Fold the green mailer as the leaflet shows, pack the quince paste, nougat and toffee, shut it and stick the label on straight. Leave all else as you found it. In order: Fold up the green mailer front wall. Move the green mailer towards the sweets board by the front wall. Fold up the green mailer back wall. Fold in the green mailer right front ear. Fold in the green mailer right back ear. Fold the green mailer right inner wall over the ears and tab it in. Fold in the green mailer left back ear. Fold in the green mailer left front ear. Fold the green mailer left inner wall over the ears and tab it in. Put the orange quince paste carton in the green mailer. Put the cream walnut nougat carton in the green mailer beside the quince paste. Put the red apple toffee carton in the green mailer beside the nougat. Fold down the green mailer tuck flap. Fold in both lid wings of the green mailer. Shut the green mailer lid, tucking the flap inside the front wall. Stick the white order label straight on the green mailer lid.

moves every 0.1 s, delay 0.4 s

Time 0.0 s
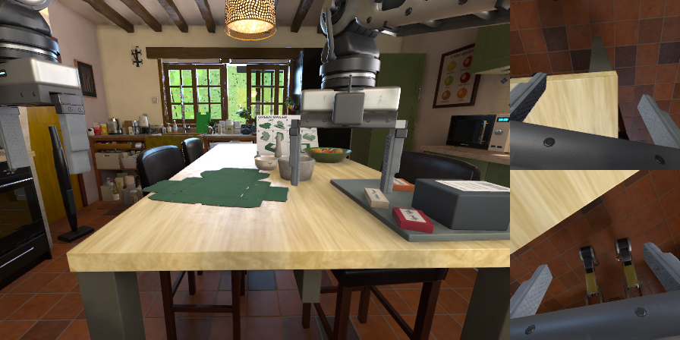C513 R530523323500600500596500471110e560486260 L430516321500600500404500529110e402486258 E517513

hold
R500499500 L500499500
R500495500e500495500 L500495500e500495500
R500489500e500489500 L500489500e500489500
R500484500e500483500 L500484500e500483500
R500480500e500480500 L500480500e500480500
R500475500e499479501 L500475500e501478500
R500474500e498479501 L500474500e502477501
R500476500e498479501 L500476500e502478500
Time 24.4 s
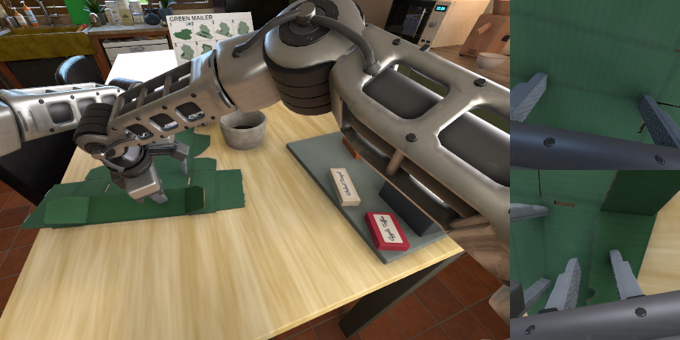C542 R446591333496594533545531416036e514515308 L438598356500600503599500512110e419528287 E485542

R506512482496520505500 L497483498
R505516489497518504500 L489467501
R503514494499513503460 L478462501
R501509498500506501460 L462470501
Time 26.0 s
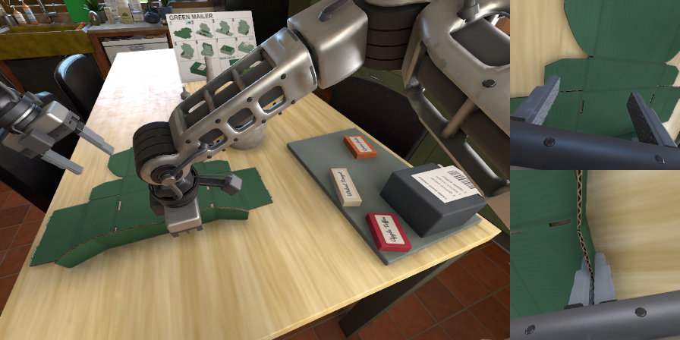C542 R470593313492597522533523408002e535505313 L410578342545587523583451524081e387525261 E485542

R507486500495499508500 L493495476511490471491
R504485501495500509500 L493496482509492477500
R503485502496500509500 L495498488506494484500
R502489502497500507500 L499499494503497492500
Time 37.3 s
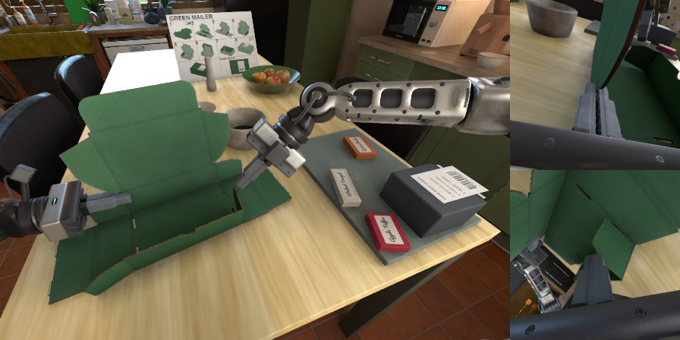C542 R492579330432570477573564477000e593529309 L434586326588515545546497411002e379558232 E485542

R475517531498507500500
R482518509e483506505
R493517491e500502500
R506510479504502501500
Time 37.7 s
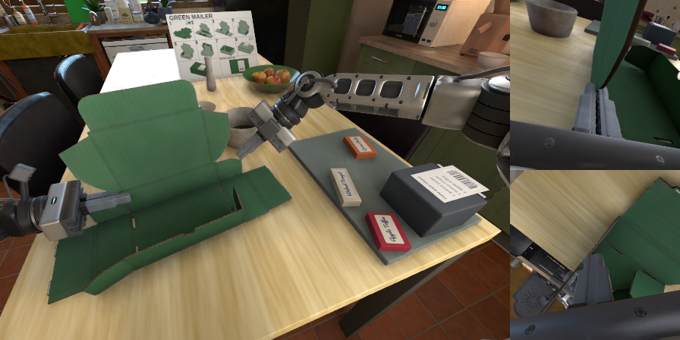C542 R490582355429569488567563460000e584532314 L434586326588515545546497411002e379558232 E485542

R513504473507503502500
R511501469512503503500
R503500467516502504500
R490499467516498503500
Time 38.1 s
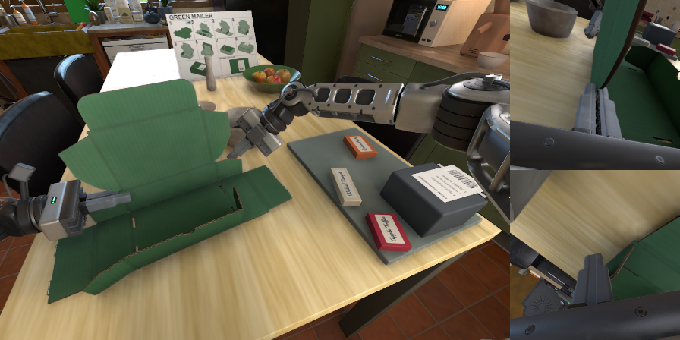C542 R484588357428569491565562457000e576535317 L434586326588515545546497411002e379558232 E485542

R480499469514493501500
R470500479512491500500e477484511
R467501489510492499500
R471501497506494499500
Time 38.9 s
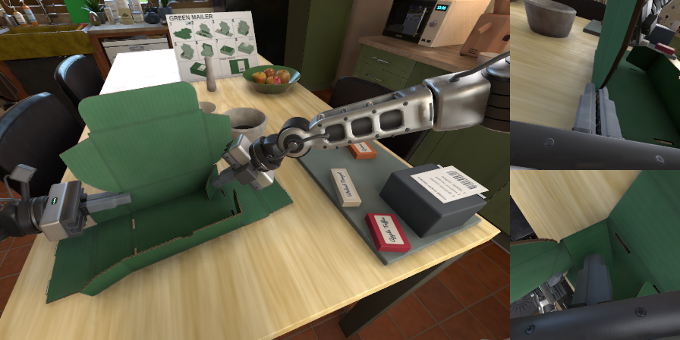C542 R475589337424564509563577487000e582525314 L434587326588515544545497411002e379559232 E485542

hold
hold
hold
R499501502
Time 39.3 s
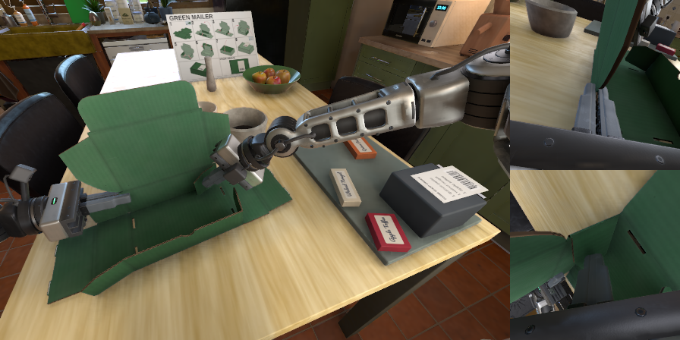C542 R471589337424564509563577489000e577525316 L434587326588515545546497411002e379559232 E485542

hold
hold
hold
R506494497499496499500
R513487493498493497500
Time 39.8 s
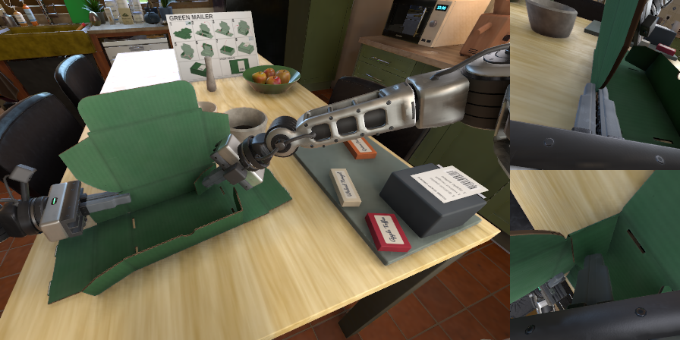C542 R471589338424564509563577489000e577525316 L434587326588515545546497411002e379559232 E485542

R524480491495490496500
R533478493491488496500
R543484503486492496500
R548492513483497496500
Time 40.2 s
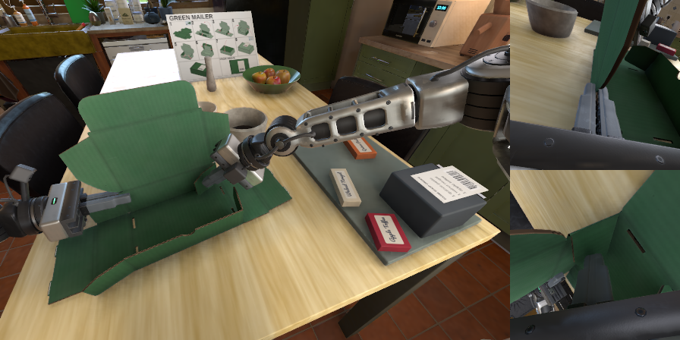C542 R472588337424565507564576490000e579526316 L434587326588515545546497411002e379559232 E485542

R551498519481501496500 L500504500500500499500
R552501522480503496500e512504493 L499502500
R551503523481504496500e506502497 L499500499501500497500
R547507521483503497500e500503501 L498497499502501496500
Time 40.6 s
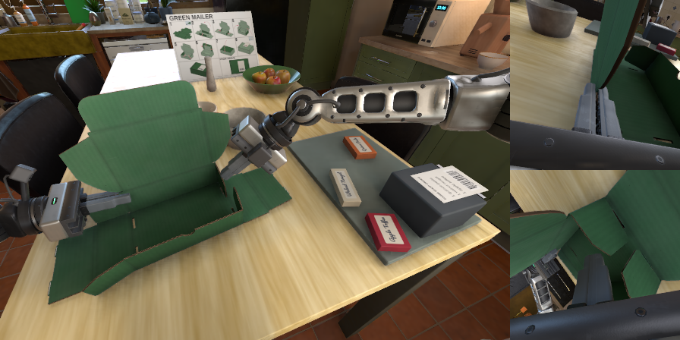C542 R486580335428569489569571490000e589529311 L434587326588516545546497411002e379559232 E485542

R535518516488501498500e495510503 L498494499502501495500
R524529511493500499500 L498493499502500495500
R513532506498499499500 L498495499502500496500
R505526502501499500500 L499497500502500497500
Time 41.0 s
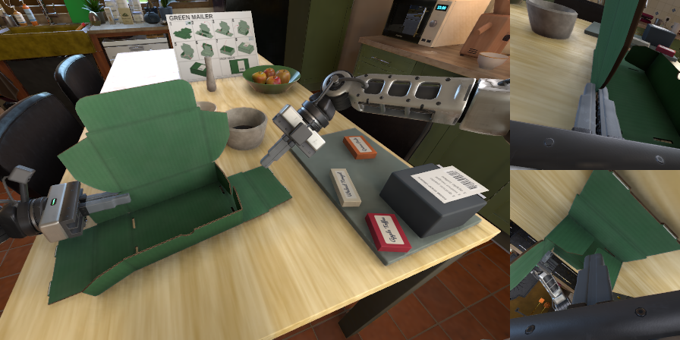C542 R508580344431567472572562469000e595531308 L433586325588513545546497411002e379559231 E485542

R497514499
R493506497 L500499500
R489502495
R488502493 L500500500
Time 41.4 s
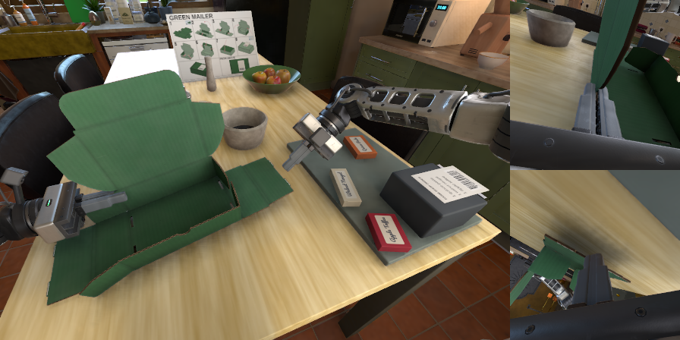C542 R519590349432564465573556461000e593536309 L433584325589507545545496411002e379560231 E485542

R489499495 L501502500500500501500
R492495496 L502504501499500502500
R493489496 L502507501498500504500
R491485495500499501500 L502509502498500506500
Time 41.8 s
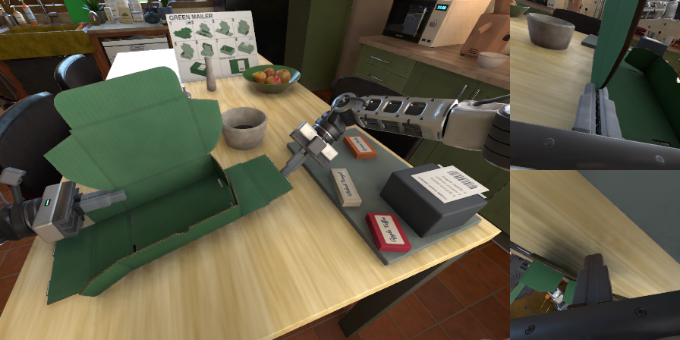C542 R517593348432564465573557463000e592538309 L432584325589506545545496411002e379560231 E485542

R486484493502496506500 L502507501498500506500
R482487491504494510500 L502506501499500504500
R483493491504493511500
R487498493504494510540e498505501
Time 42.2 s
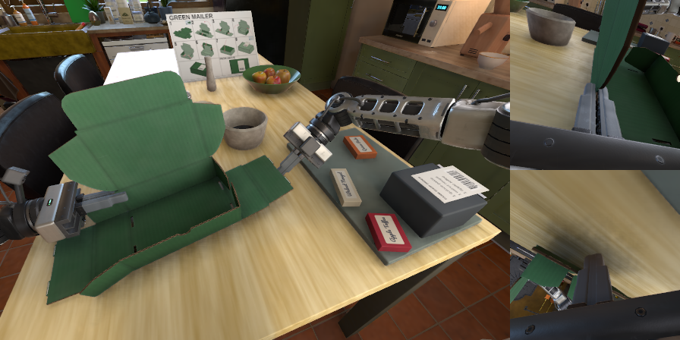C542 R513591346432564465573557462000e592537309 L433585325589510545545496411002e379560231 E485542

R492501497502496507540
R497500500501499503540
R499500501500500500537 L501505500500500501500
hold
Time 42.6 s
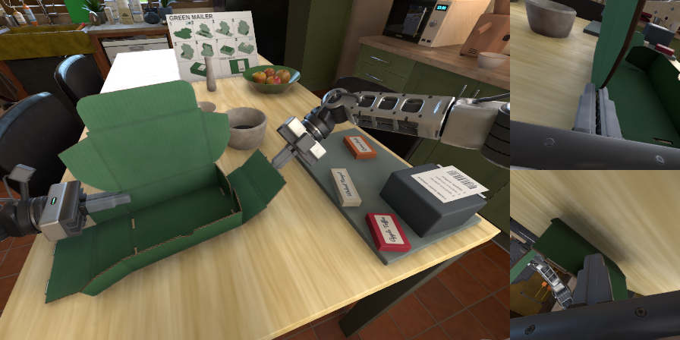C542 R507586343428559463570565469000e591538310 L433586326589515544545496411002e379559232 E485542

hold
R498500500
R490502496500500502500
R481503491500499504500
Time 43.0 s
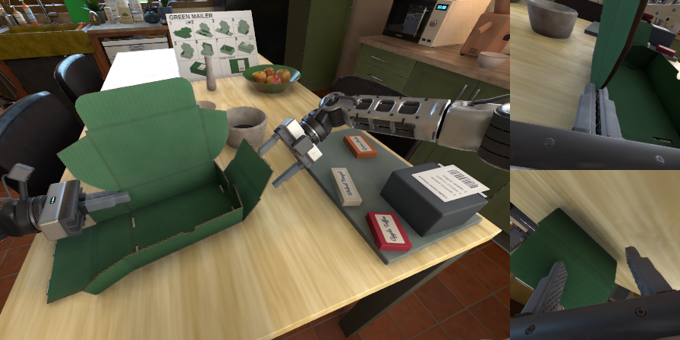C542 R505586342426554461565571474071e591538310 L433586326588514545546496411002e379559232 E485542

R473502486499498505500
R468497484499499505500
R469491484499500504500
R474487486500500501500
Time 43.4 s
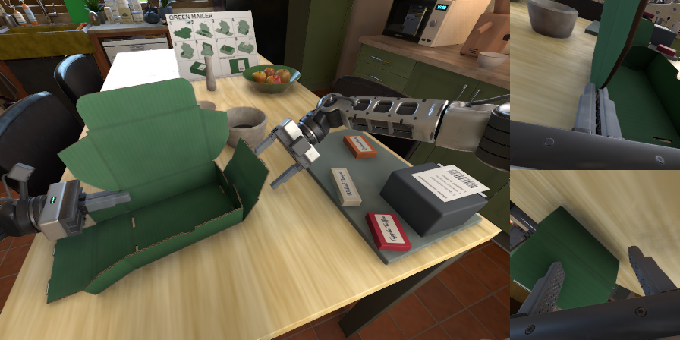C542 R503586341425554462565572474077e590539310 L433586326588515545546496411002e379559232 E485542

R479488490503499497500e491487506
R481493491507498492496e488479508
R485499492514494487500
R489504493521489484490
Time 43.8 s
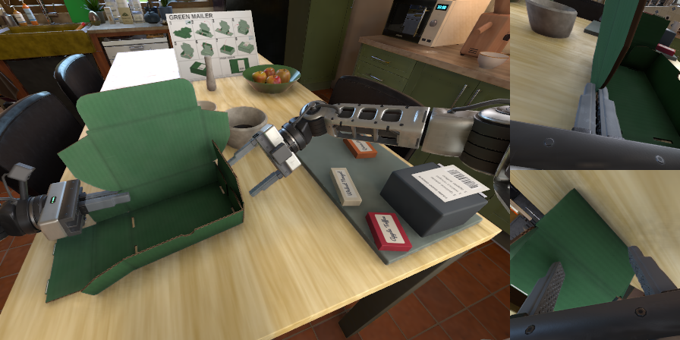C542 R490584334422548460560576474077e587541311 L434586326588515544545496411002e379559232 E485542

R493508496525485483500
R496510498525483482488
R499510499523482482500
R501511500521482481492
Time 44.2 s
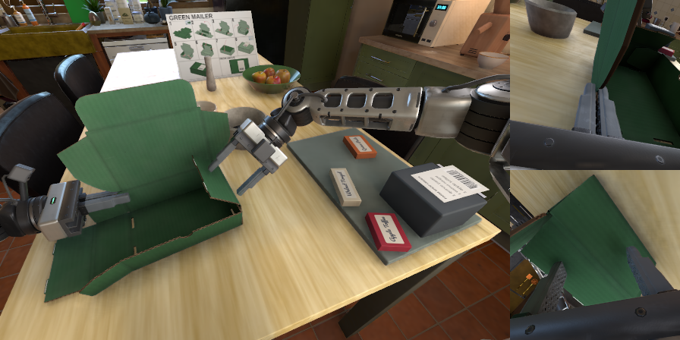C542 R483581331431563464570570489062e583534314 L433586326589515544545496411002e379559232 E485542

R501511499518486478500e463471503
R503511500516491475493
R503513500514495476500
R503514501513498480500
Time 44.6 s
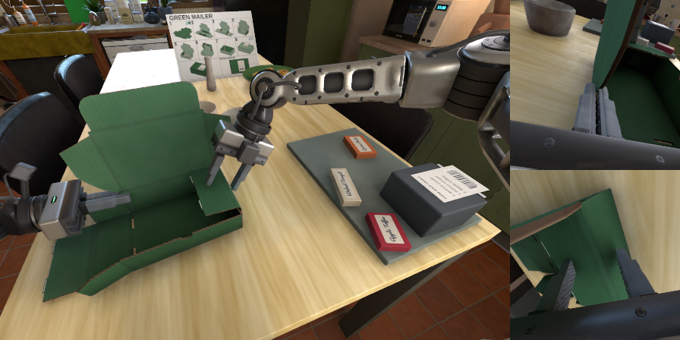C542 R482584330457587478583548529043e573523317 L434586326589516543544497410002e379558233 E485542

R502515505517500488500
R501516509523500497500
R501515512529500504500
R501513512532499508500
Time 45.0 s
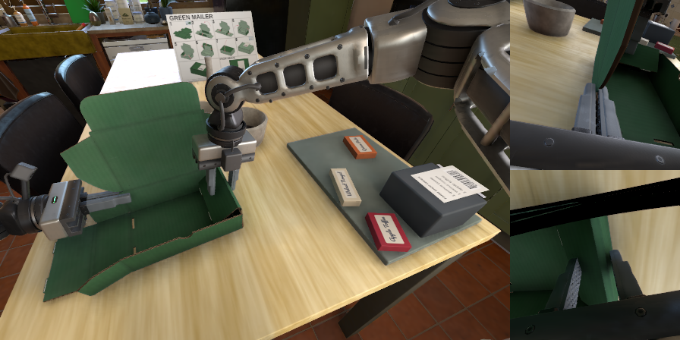C542 R482587330485599493588517545036e557512318 L434586326589516543544497410002e379558233 E485542

R501511511530498509500e496499499
R501509510526498508500e499514505
R503508508517500506500
R504506507508500502463
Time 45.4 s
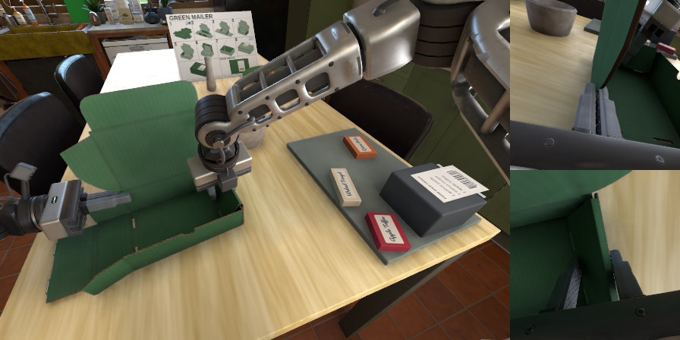C542 R482592333491597525588496546036e550505316 L434586326588516544545496411002e379558233 E485542

R505504506503501500500
hold
R503503505503502497500
hold
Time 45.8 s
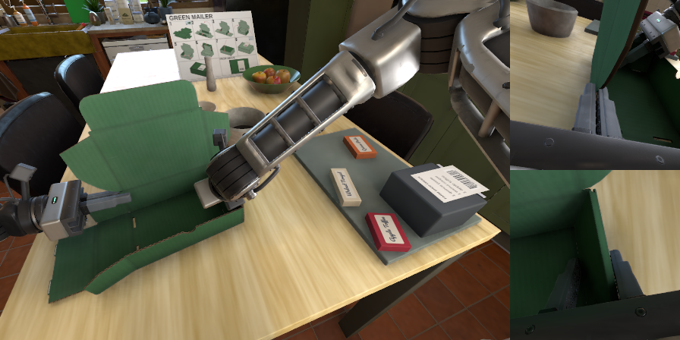C542 R481594335478579557588491547035e550507316 L434586326588516545546497411002e379559232 E485542

R500503504503502497500
R500503504502502499500
R501502504501502501500
R501501504501501502500
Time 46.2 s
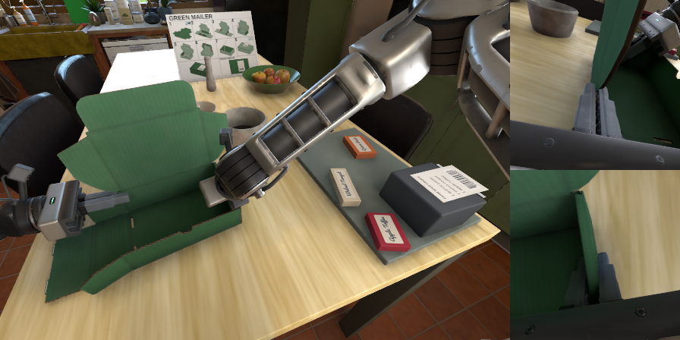C542 R482594336475579555588495547009e553508317 L433586326588515545546497411002e378559232 E485542

R501500504501501502500
hold
hold
hold
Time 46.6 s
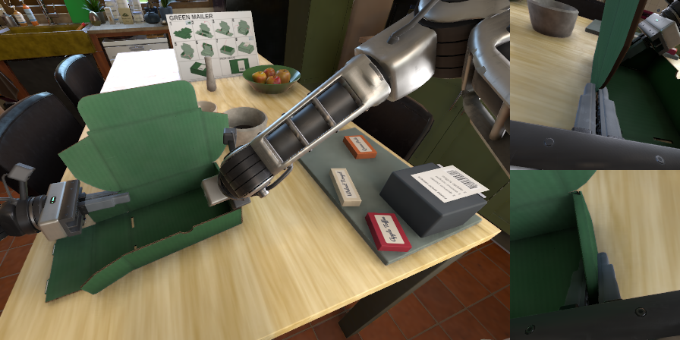C542 R483594336472580554588499547008e555508317 L433586326588516545546497411002e379558232 E485542

R500502503501501501509
R500505502
R500510502
R501515502501501500509
R501520502
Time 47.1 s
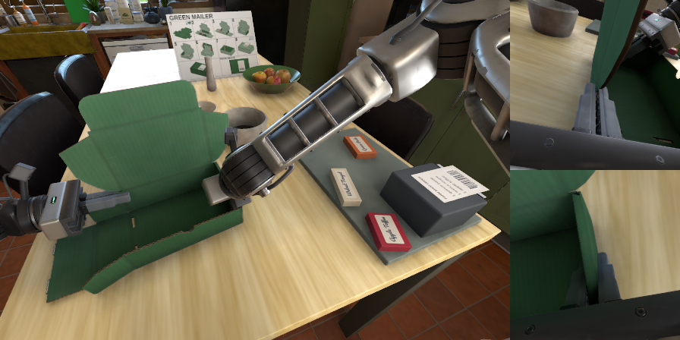C542 R483594336472580554588499547008e556509317 L433586326588516545546497411002e379558232 E485542

R501524501
R501525501
R501526502
hold
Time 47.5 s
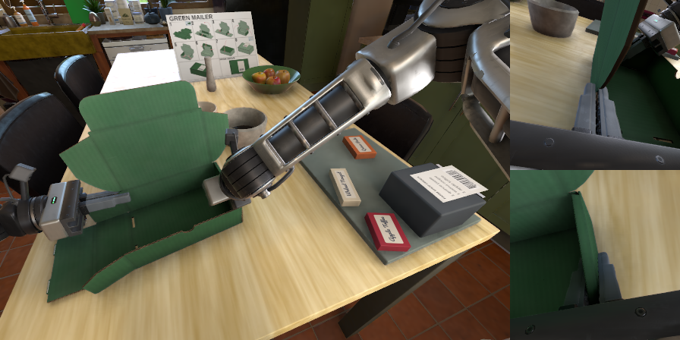C542 R482595337471578555588500547009e556510318 L433587326588516545546497411002e379559233 E485542

R500525503
hold
hold
hold
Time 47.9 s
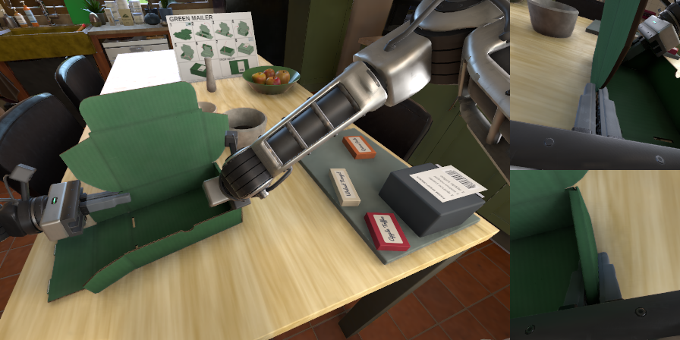C542 R482597337472580553589500546010e555511318 L433587327588516546546498411002e379559233 E485542

hold
hold
hold
hold
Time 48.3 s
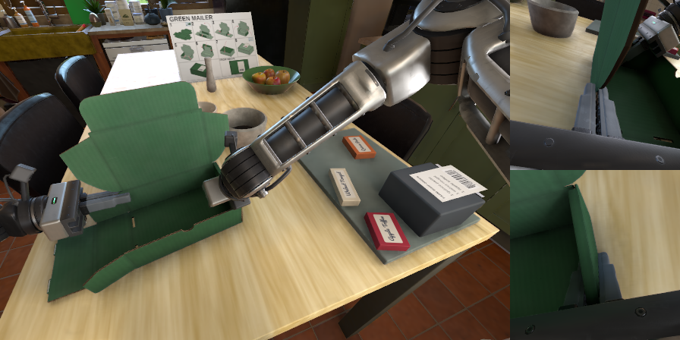C542 R482597337472580553589500546009e555510318 L433587327588516546547498411002e379559233 E485542

hold
hold
L499502503500500500500
hold
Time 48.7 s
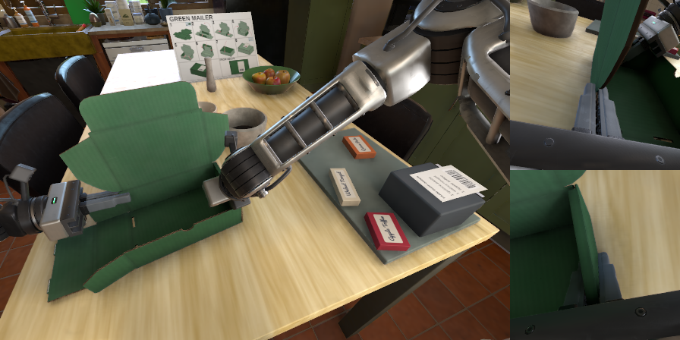C542 R482597337472580553589500546009e555510318 L433586327588516546546498411002e378559233 E485542

hold
hold
hold
R500521502503500501490 L499502503499500500520
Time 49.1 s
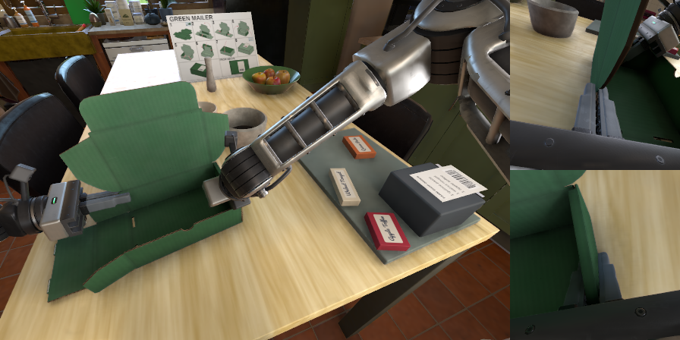C542 R482597337472580553589500546009e555510318 L433586327588516546547498412002e378559233 E485542

R500517502502500501500 L498502502
R500511501 L492501496499501499500
R500505501501500500500 L482500489
R500501500500500500500 L467497483
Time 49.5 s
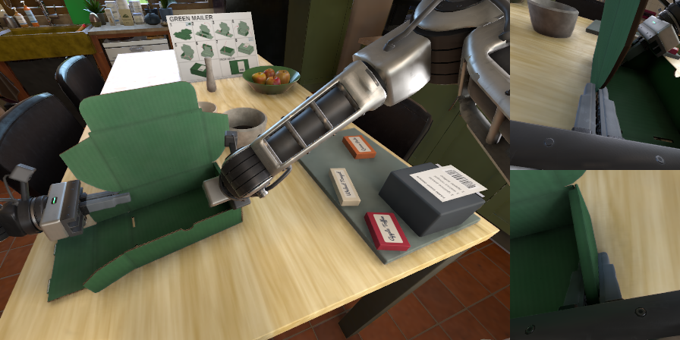C542 R482597337472580553589500546009e555510318 L433586327587516546547498412002e379559233 E485542

R500498500 L458493479500501501500
L459494481502502506500
L466496488506502513500
R500500500 L479500498510503522500
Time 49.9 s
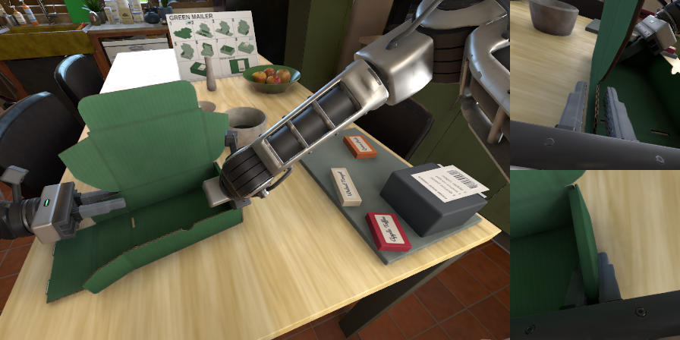C542 R483596336472580553589500546009e556510317 L430586324588516545546497411022e378558230 E485542

L489503506513505529500
L494504511514506532500
L494505513514505533500
L494505514515505534500
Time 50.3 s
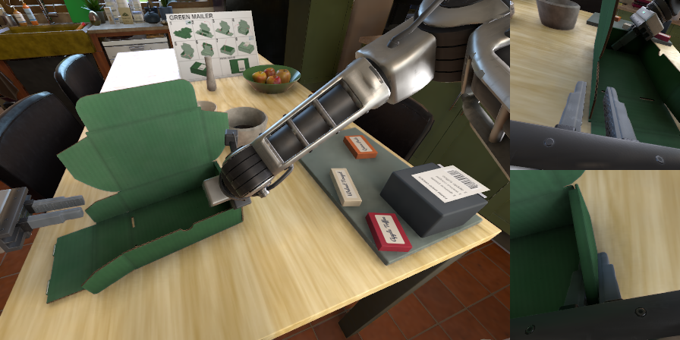C542 R483596336473580553589500546009e556510317 L413584316587522544544504410022e375552223 E485542

L495504514515505533500
L501504513512504528500
L509505511509503521478e500495506
L519507507506502512500e500496506
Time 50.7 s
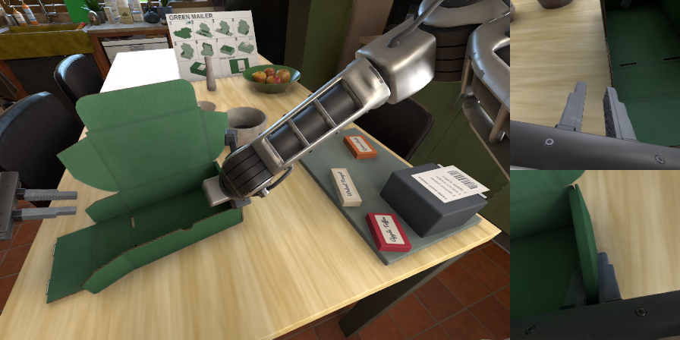C542 R483596336473580553589500546008e556510317 L410585320574550545528539412022e374547224 E485542

L524508500503501506500e500499502
L522506487502500503500
L518503476503498503500
L517501472507497506500
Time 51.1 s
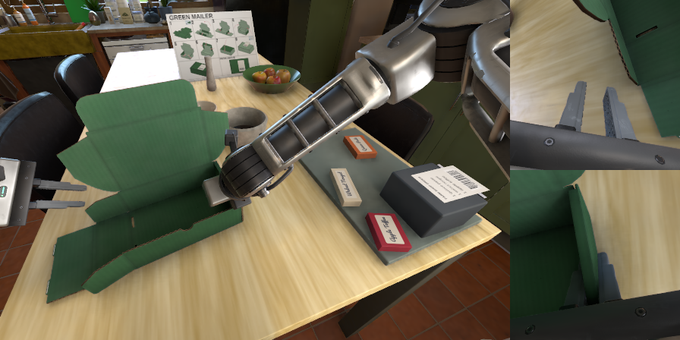C542 R483596336473581553589500546008e556510317 L410587326552568552502560420022e374545225 E485542

L522500475511497509500
L529500483512500510500
R500500501 L534500492511504511500
L534500505508507511500
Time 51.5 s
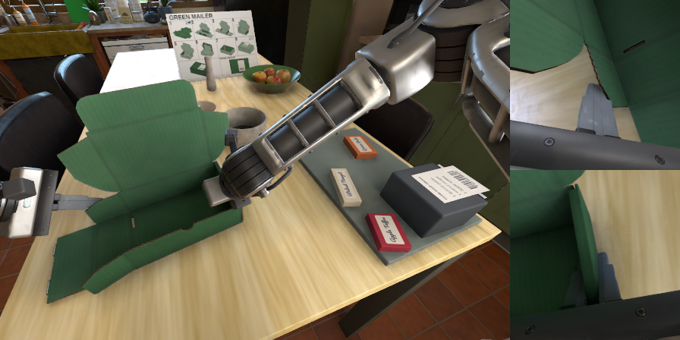C542 R483596336473581553589500547008e556510317 L419589321547569555497564423000e373543222 E485542

L530500515506509510500
L523500521504507507500
L515500521503504504500
L508500515501502502500
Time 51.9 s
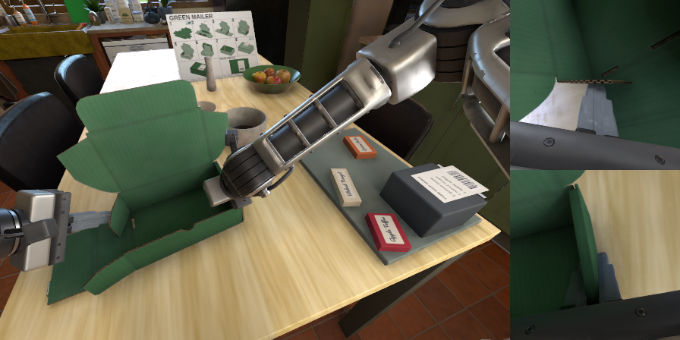C542 R483596336472580552588500547008e556510317 L430589314537565566487575435000e373542217 E485542

L503499507500502501500
L501495497499503500500
L500489487498506500500
L501481473495510499500
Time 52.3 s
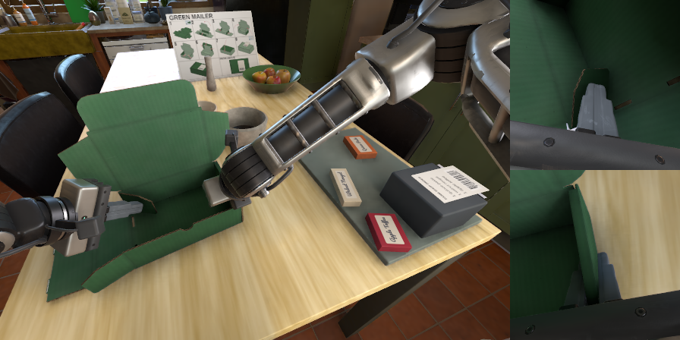C542 R483596336473580553589500546008e556510317 L441589321537564567473576441000e375548228 E485542

L502477459492514498500
L504481448490513497500
L507489442488511497500
L508497439486508496500
